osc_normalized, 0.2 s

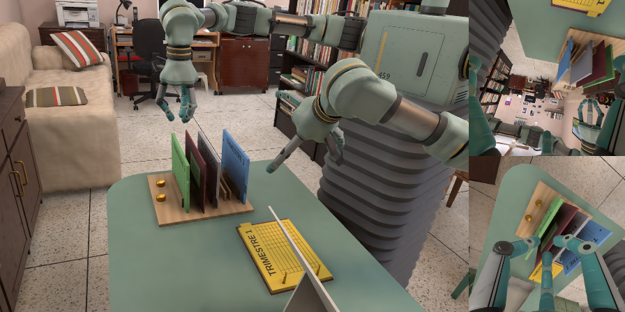R 624 -303 238, 0 0 -100, -95 32 0, 25, tips 0 -21 147, 18 10 147, -17 10 147. L 495 -10 261, -30 -66 -69, 85 14 -51, 142, tips 0 104 131, 90 -52 132, -90 -52 133. Base. Camera 1059 447 567, -57 -68 -46, -78 62 7

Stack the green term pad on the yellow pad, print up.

[0.000, 0.000, 0.000, 0.000, 0.000, 0.000, 0.65, 0.000, 0.000, 0.000, 0.000, 0.000, 0.000, 0.000, 0.000, 0.000, -0.052, -0.069, 0.140, -0.150, -0.008, -0.157, -1.00, 0.000, 0.000, 0.000, 0.000, 0.000, 0.000, 0.000, 0.000, 0.000, 0.000, 0.000, 0.000]
